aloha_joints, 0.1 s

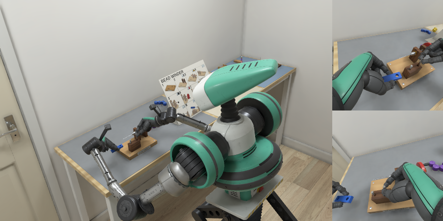R joints 45 14 -40 104 15 -67 87, 598 58 907, 23 73 -65, 94 -34 -5, 0, tips 15 37 124, 16 55 126, 6 44 64, -10 42 58, -22 41 53. L joints 42 37 -11 91 76 -73 17, 593 202 901, -12 -65 -75, -98 18 0, 6, tips 16 -30 124, 16 -59 126, 7 -44 66, -10 -42 59, -21 -40 54. Torso joints 195. Base. Camera -472 804 1773, 65 -58 -50, -69 -72 -6
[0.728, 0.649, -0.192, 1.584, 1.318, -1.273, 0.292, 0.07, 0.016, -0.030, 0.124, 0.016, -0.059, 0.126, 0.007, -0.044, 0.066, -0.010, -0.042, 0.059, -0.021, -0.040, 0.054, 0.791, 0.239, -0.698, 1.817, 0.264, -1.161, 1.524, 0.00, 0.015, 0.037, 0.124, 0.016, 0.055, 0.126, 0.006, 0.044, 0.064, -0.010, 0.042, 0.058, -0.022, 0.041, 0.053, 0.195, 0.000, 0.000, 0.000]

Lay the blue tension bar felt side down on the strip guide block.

[0.728, 0.649, -0.192, 1.584, 1.318, -1.273, 0.292, 0.00, 0.016, -0.035, 0.123, 0.016, -0.053, 0.124, 0.007, -0.044, 0.066, -0.010, -0.041, 0.059, -0.021, -0.040, 0.054, 0.796, 0.233, -0.700, 1.806, 0.266, -1.167, 1.522, 0.00, 0.016, 0.044, 0.122, 0.017, 0.048, 0.123, 0.006, 0.044, 0.064, -0.010, 0.042, 0.058, -0.021, 0.041, 0.053, 0.195, 0.000, 0.000, 0.000]
